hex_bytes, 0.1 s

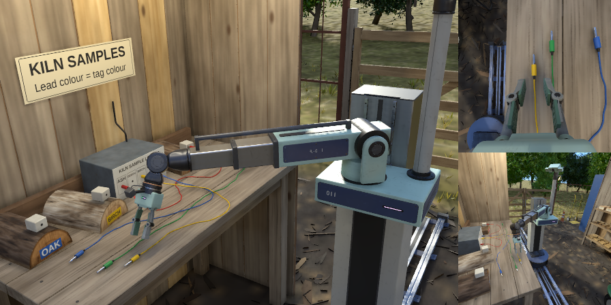R -308 740 1190, -27 86 -43, -85 0 52, 34. Base. Camera 1680, -1 37 93, 100 4 0

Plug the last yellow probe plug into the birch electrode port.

7FE7F981D800800800A5E800800800
